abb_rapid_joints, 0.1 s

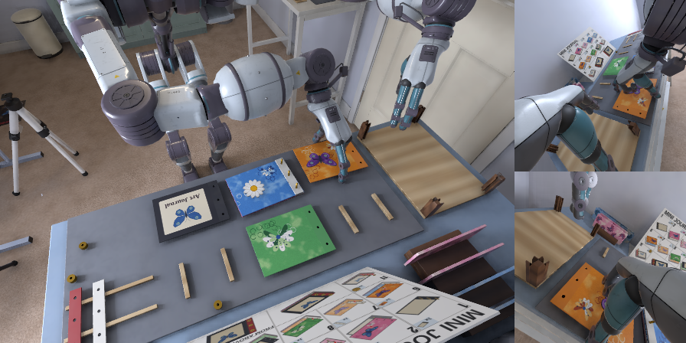R joints 118 -2 -88 89 46 -93 90, 717 299 821, -1 0 -100, 100 -3 -1, 91, tips 17 -9 153, 30 52 80, 6 152 150. L joints 104 76 -55 93 103 -71 -29, 732 490 942, 0 0 -100, -72 69 0, 119, tips 22 14 152, 30 -130 154, 6 -130 154. Torso joints 290. Base. Camera 1129 -100 1449, -56 23 -80, 41 91 -3
T_ROB_R: MoveAbsJ [117.9,-1.8,-88.1,88.6,45.8,-92.6,90.2], vmax, fine, tool0;
T_ROB_R: g_MoveTo 91.0;
T_ROB_R: Set_thumb [16.9,-9.3,152.7];
T_ROB_R: Set_index [30.3,52.3,79.8];
T_ROB_R: Set_middle [5.7,151.8,150.5];
T_ROB_L: MoveAbsJ [104.1,75.6,-55.4,93.4,103.0,-71.4,-28.9], vmax, fine, tool0;
T_ROB_L: g_MoveTo 119.0;
T_ROB_L: Set_thumb [21.5,13.6,151.9];
T_ROB_L: Set_index [29.9,-129.6,153.6];
T_ROB_L: Set_middle [5.8,-130.1,154.5];
Set_torso [290.3];
Set_base [0.0,0.0,0.0];

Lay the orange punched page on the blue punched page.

T_ROB_R: MoveAbsJ [117.8,-1.8,-88.3,88.6,45.6,-92.4,90.2], vmax, fine, tool0;
T_ROB_R: g_MoveTo 90.5;
T_ROB_R: Set_thumb [17.4,-9.2,153.4];
T_ROB_R: Set_index [30.3,51.9,79.9];
T_ROB_R: Set_middle [5.8,151.6,151.0];
T_ROB_L: MoveAbsJ [104.0,75.5,-55.5,93.3,103.0,-71.3,-29.0], vmax, fine, tool0;
